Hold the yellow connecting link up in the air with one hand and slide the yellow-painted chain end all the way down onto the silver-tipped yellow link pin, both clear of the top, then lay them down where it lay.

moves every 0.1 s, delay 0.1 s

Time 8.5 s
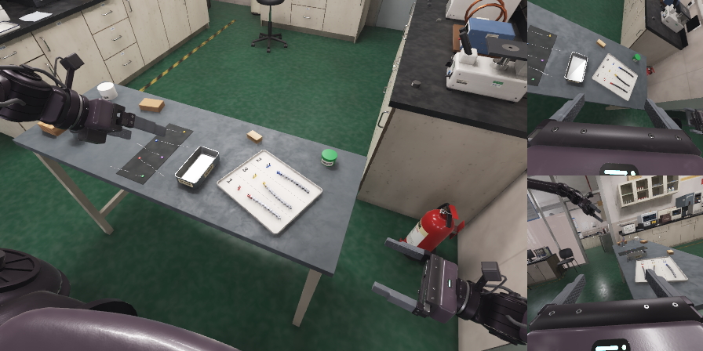C549 R560638310413507549549516586110e617594205 L436600365552573544585461465110e383521263

R500499499 L500499498
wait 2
L500499499
Re501503499 Le500504500
hold
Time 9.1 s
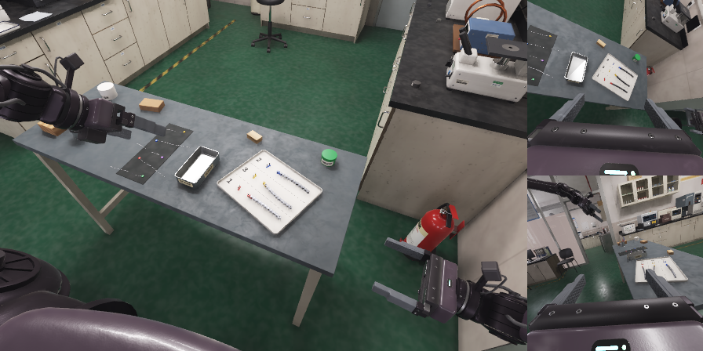C549 R560637310413507549549516586110e617594205 L436600365552573544585461465110e383521263

R501499498e501505498 L501498498e500506499
Re501506498 Le500507499
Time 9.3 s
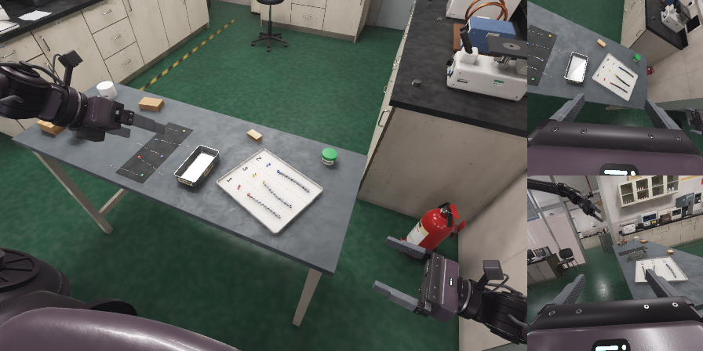C549 R560636310413507549549515586110e617593204 L436598365552573544585461465110e383521262

Re501507498 Le501508499
Re502507498 Le501507499
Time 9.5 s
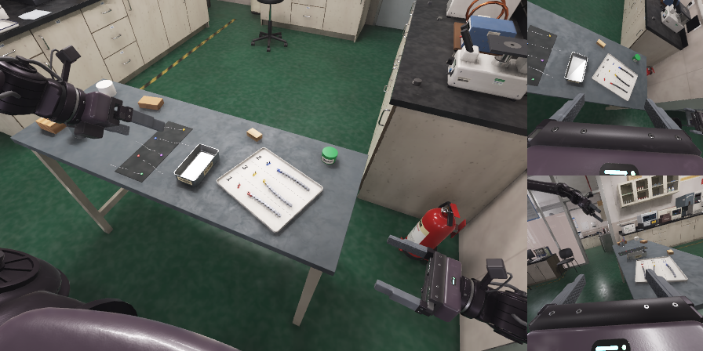C549 R560634309413507549549516586110e617592203 L436596365552573544585461465110e383520262

R500499499e502507498 Le501509499
Re502508498 Le501510498
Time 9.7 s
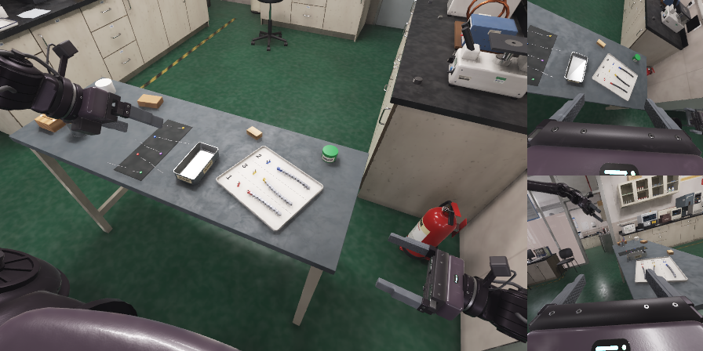C549 R560631310413507549549516586110e618592203 L436593365552573544585461465110e384520261

Re501509497 Le501510498
Re501510497 Le501511498
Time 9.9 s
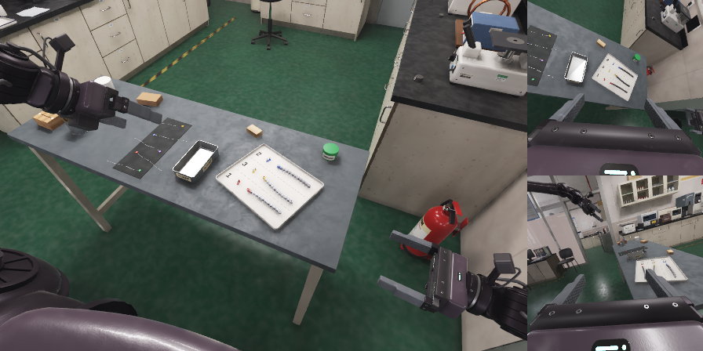C549 R560629310413507549549516586110e618590202 L436591365552573544585461465110e384519260

Re502510497 Le501512498
Re502511497 Le502513498
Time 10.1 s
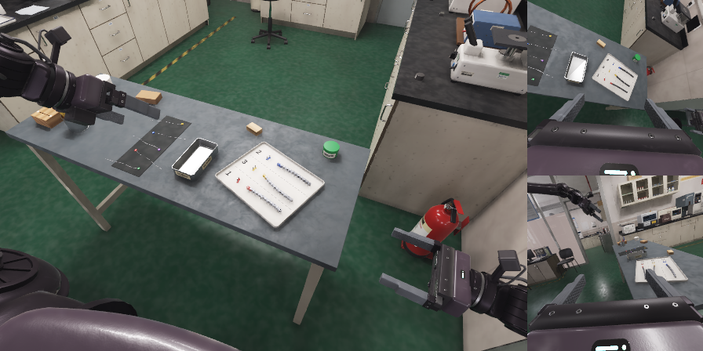C549 R560626310413507549549516586110e618589201 L436588365552573544585461465110e384518259

R500498499e502511497 Le502513498
Re502512497 Le502514498
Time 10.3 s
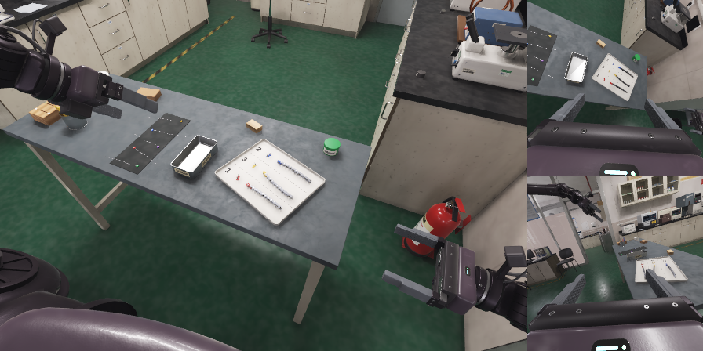C549 R560621310413507549549516586110e619588200 L436584365552573544585461465110e385518258

Re502512497 Le502515498
Re502513497 Le502515498
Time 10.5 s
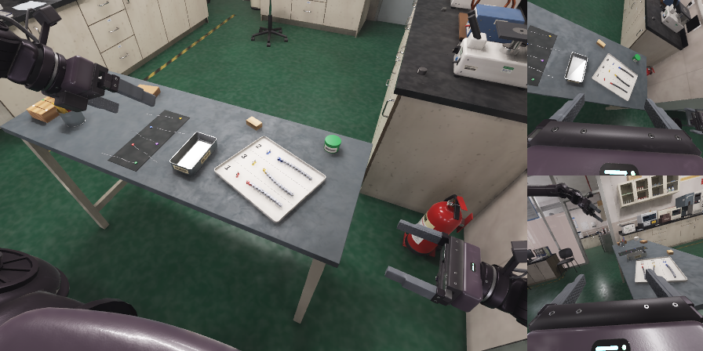C549 R560618310413507549549516586110e619587200 L436581365552573544585461465110e385516258

Re502513497 Le502515498
Re502514498 L500499499e502515499
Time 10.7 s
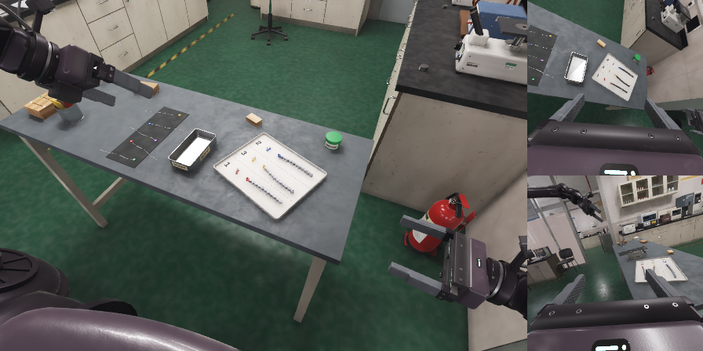C549 R560614310413507549549516586110e620585199 L436576365552573544585461465110e385515257

Re502514498 Le502515499
Re502513498 Le503515499
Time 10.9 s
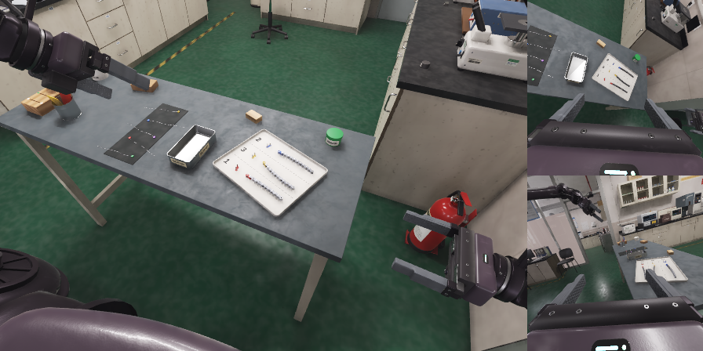C549 R560610310413507549549516586110e620584198 L436572365552573544585461465110e386515256

Re502514498 Le503515499
Re502515498 Le503516499
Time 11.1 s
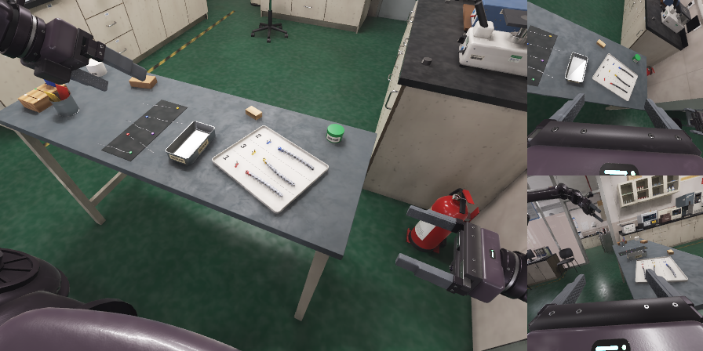C549 R560605310413507549549516586110e621582197 L436568365552573544585461465110e386513256

Re502515498 Le503516500
Re502515499 Le503515500
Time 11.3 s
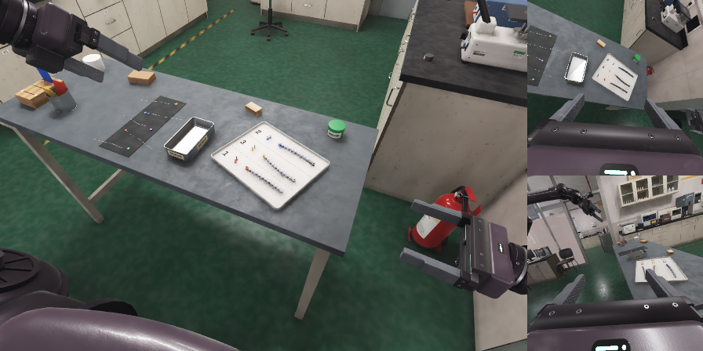C549 R560601310413507549549516586110e621581197 L436563365552573544585461465110e387512255

Re502515499 Le503515500
Re502515499 Le504515501
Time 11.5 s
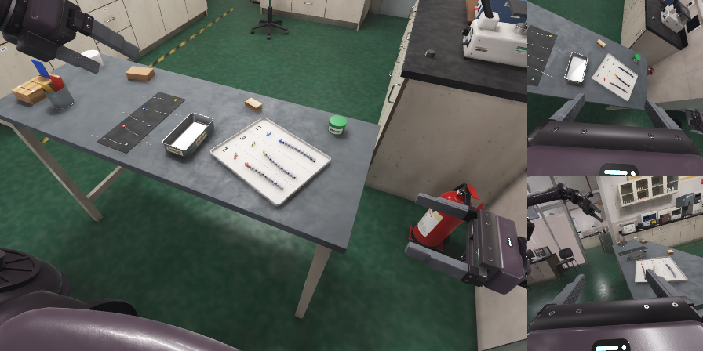C549 R560596310413507549549516586110e622579196 L436558365552573544585461465110e388511255

Re502516500 Le504515501
Re501517500 Le504514501
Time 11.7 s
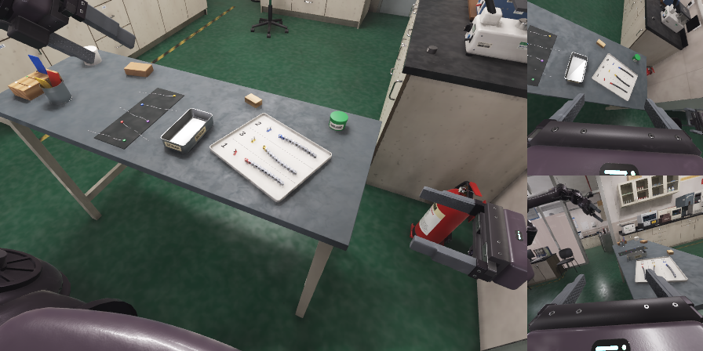C549 R560591310413507549549516586110e622578196 L436554365552573544585461465110e389510255

Re501516500 Le505513501
Re502516500 Le505513501
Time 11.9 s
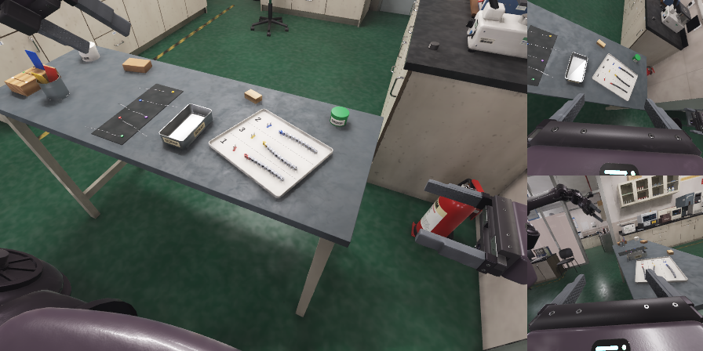C549 R560587310413507549549516586110e623577196 L436549365552573544585461465110e390509255

Re501517501 Le505514501
Re501517501 Le505513501
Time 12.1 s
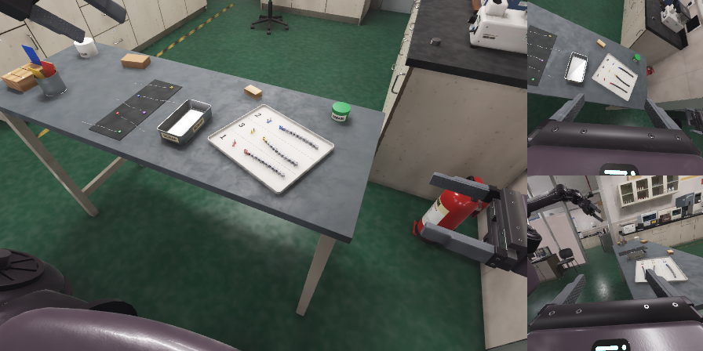C549 R560581310413507549549516586110e623576196 L436543365552573544585461465110e391508255

Re501517502 Le505513502
Re501517502 Le506513502
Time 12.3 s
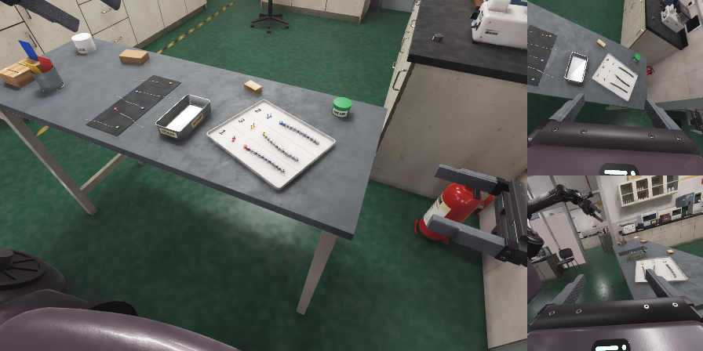C549 R560578310413507549549516586110e623575196 L436540365552573544585461465110e392506255

Re501518502 Le507513502
Re501520503 Le507513502
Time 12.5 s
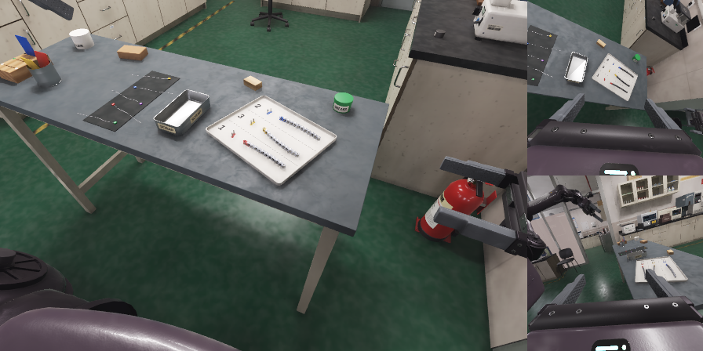C549 R560573310413507549549516586110e624574196 L436536365552573544585461465110e393504255

Re501520504 Le507513502
Re501520504 Le507513502
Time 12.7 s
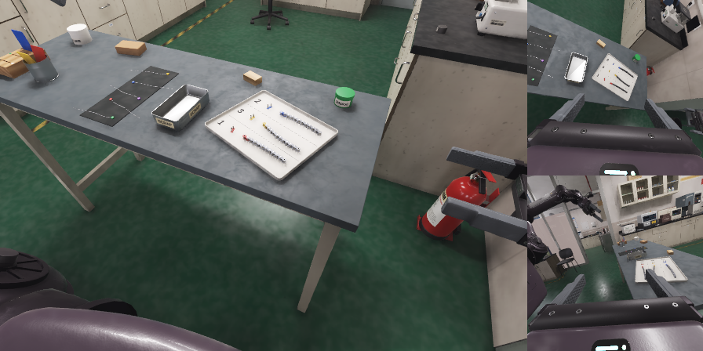C549 R560567310413507549549516586110e624574197 L436530365552573544585461465110e395503255

Re501520505 Le507512502
Re501519505 Le507512503
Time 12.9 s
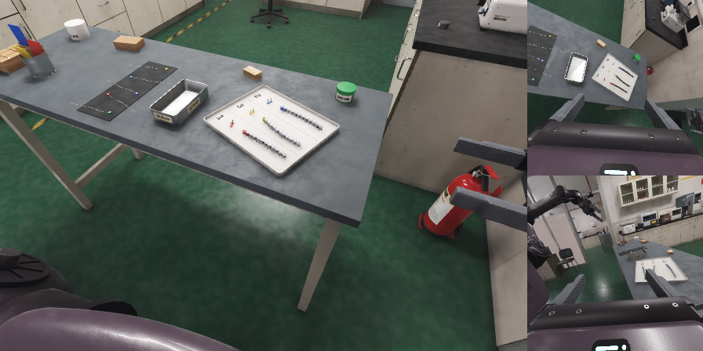C549 R560564310413507549549516586110e624573197 L436526365552573544585461465110e396501255

Re501518505 Le508512503
Re502519506 Le508512503
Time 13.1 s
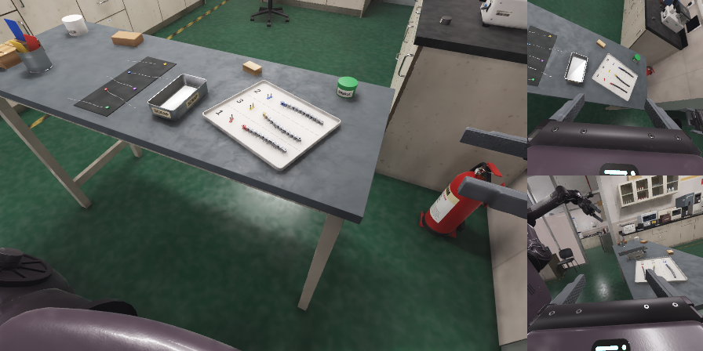C549 R560558310413507549549516586110e625573198 L436521365552573544585461465110e399499256

R500500499e501520507 Le508512503
Re501519507 Le508512503
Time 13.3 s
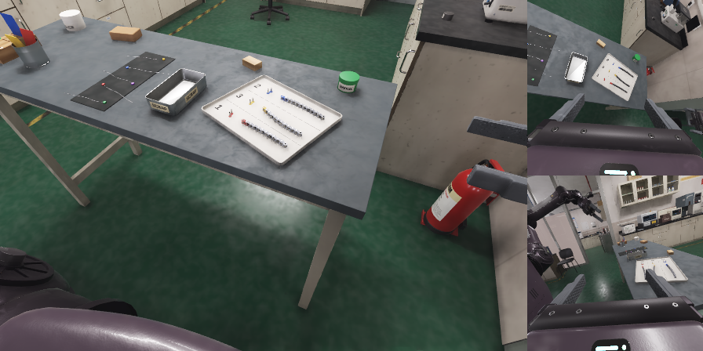C549 R560555310413507549549516586110e625572199 L436517365552573544585461465110e400497256

Re502519507 Le509512503
Re501517507 Le508511504
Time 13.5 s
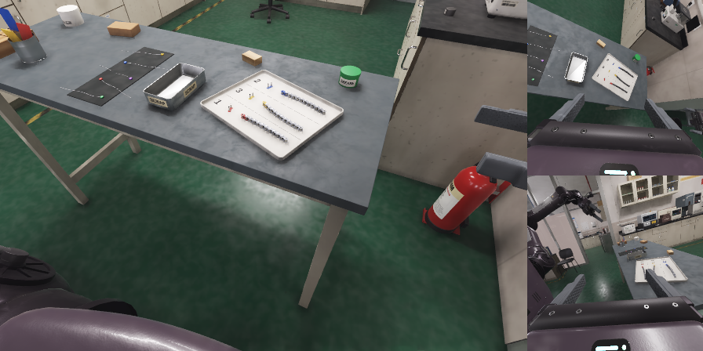C549 R560551310413507549549516586110e625572201 L436513365552573544585461465110e401495257

Re501515507 Le506510504
Re501513506 Le505509504
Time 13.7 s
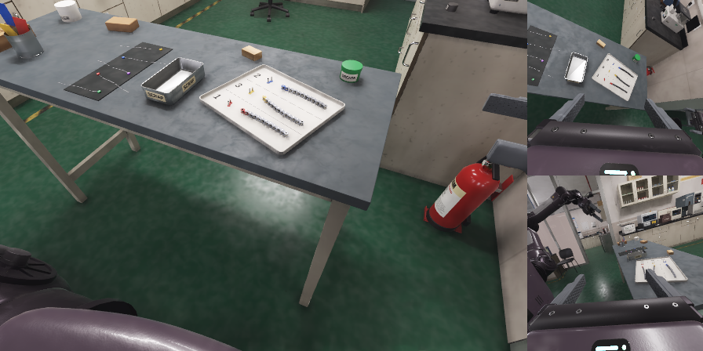C549 R560547310413507549549516586110e626572202 L436509365552573544585461465110e403494257

Re501511506 Le505508505
Re501510505 Le504508507
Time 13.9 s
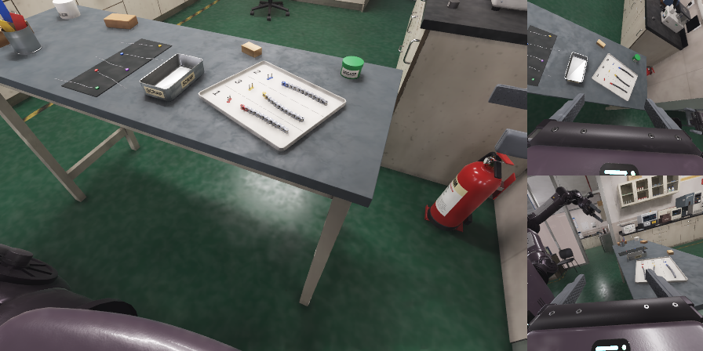C549 R560544310413507549549516586110e626572203 L436506365552573544585461465110e405493258

Re501509505 Le504507507
Re501509505 Le503507507
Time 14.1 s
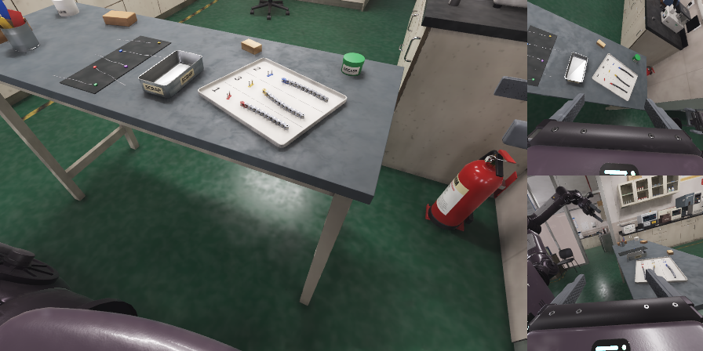C549 R560541310413507549549516586110e626572205 L436504365552573544585461465110e406493260

Re500508504 Le503506507
R500500498
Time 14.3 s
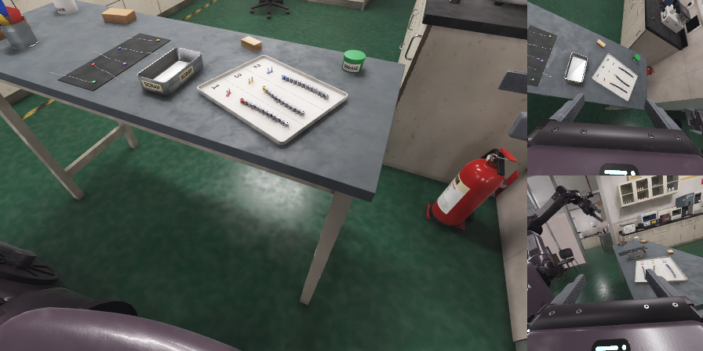C549 R560539310413507549549516586110e626572206 L436502365552573544585461465110e407492261

Re500505503 L500501498e502504506
L500501498e502504507
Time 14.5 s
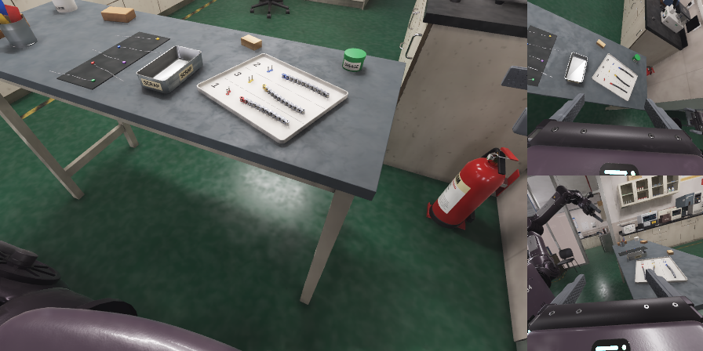C549 R560539310413507549549515586110e626572206 L436501365552573544585461465110e407492262

Le503503506
hold
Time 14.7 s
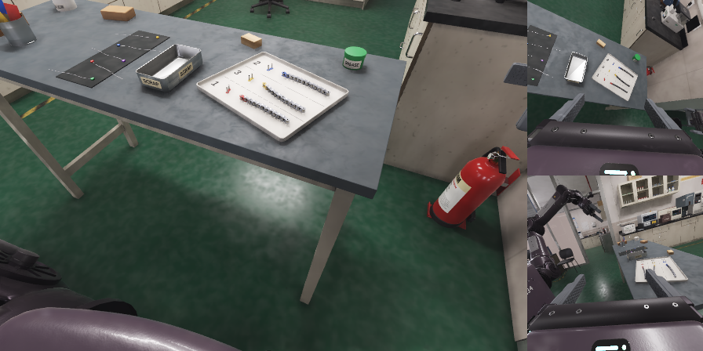C549 R560538310413507549549516586110e626572207 L436500365552573544585461465110e407492262

hold
hold
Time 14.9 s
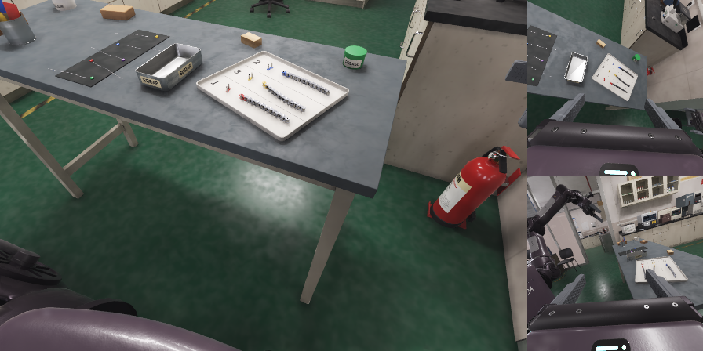C549 R560537310413507549549516586110e626572207 L436500365552573544585461465110e408492263

hold
hold
R494505508500501500460 L504508503501500500460
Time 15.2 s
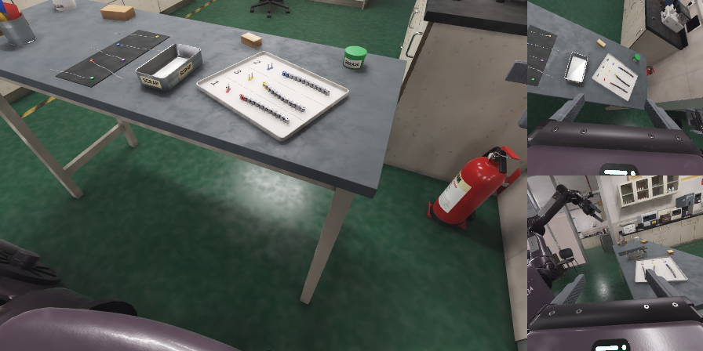C549 R560538310413507549549516586110e626572207 L436500365552573544585461465110e408492263

R488510519500501499460 L509517508501501500460
R481514530499502498460 L514528515502501501460
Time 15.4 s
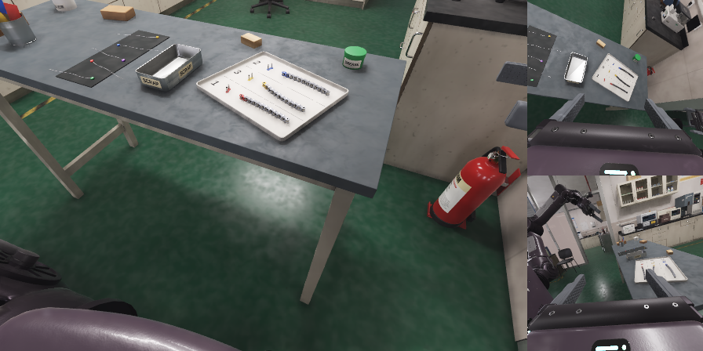C549 R557540314413508549550515585110e626573212 L438504367552573544585462464110e405494265

R475518538498503497500 L519535519503501501500
R473521541498504496460 L521537518504502501500
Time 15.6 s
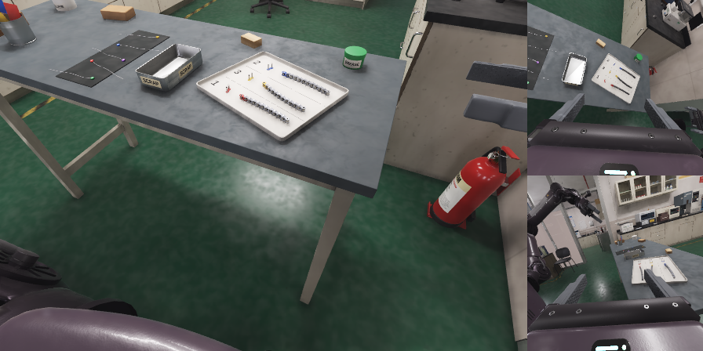C549 R553543320414509550551516585098e626574216 L441510370551573545585463463106e403495265

R474521540498504495460 L521537518504502501460
R475520539498504495460 L521537518505502501460
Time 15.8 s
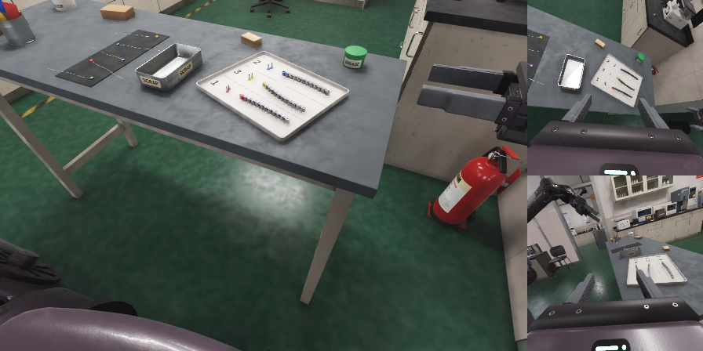C549 R547548329416513552554515583069e624575226 L446518375552572546585465460077e399500268

R474521540497505496467 L521538518505502501460
R474521541497505496500 L521538518504502501466
